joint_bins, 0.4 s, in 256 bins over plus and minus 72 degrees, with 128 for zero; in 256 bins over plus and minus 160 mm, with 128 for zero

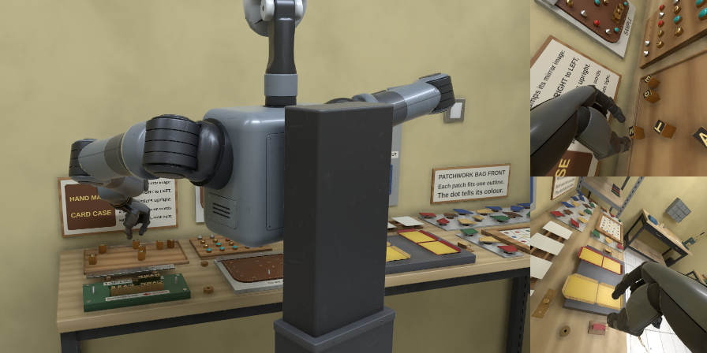R joints 107 121 -118 142 84 -111 168, 318 -457 223, 1 0 -100, -65 -76 -1, 12, tips 16 26 123, 25 66 125, 6 44 75, -13 40 67. L joints 75 26 -88 57 97 -21 -34, 746 -10 57, 35 0 -94, -35 93 -13, 13, tips 17 -26 123, 25 -67 125, 6 -44 74, -13 -40 67. Torso joints 716. Base. Camera -787 705 578, 77 -61 -21, -62 -78 0

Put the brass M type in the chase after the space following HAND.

128 128 128 128 128 128 128 34 128 128 128 128 128 128 128 128 128 128 128 128 125 124 129 122 128 129 124 32 128 127 127 128 130 128 128 128 128 128 128 128 128 128 128 128
